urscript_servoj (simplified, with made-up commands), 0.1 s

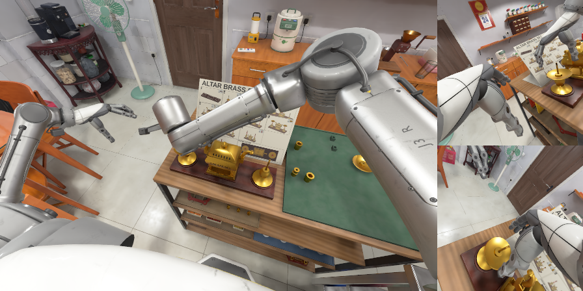R joints 103 2 -101 97 51 -64 103, 499 295 167, 5 -4 -100, 86 50 2, 95, tips 10 -4 134, 25 106 135, 6 107 135, -11 107 131. L joints -13 48 35 115 93 -69 -19, 466 524 177, 25 -38 -89, -88 30 -37, 104, tips 9 10 133, 25 -112 135, 6 -113 135, -11 -113 131. Torso joints 796. Base. Camera 127 27 649, 60 19 -78, 30 -95 0
right: servoj([1.7980, 0.0292, -1.7568, 1.6880, 0.8841, -1.1125, 1.7968])
right: rq_move(22)
right: set_thumb([0.010, -0.004, 0.134])
right: set_index([0.025, 0.106, 0.135])
right: set_middle([0.006, 0.107, 0.135])
right: set_ring([-0.011, 0.107, 0.131])
left: servoj([-0.2344, 0.8448, 0.6030, 2.0065, 1.6169, -1.2003, -0.3358])
left: rq_move(0)
left: set_thumb([0.009, 0.010, 0.133])
left: set_index([0.025, -0.112, 0.135])
left: set_middle([0.006, -0.113, 0.135])
left: set_ring([-0.011, -0.113, 0.131])
set_torso([0.796])
set_base([0.000, 0.000, 0.0000])

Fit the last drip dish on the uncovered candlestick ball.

right: servoj([1.8151, 0.0390, -1.7353, 1.6980, 0.9098, -1.1231, 1.7818])
right: rq_move(21)
right: set_thumb([0.009, -0.005, 0.134])
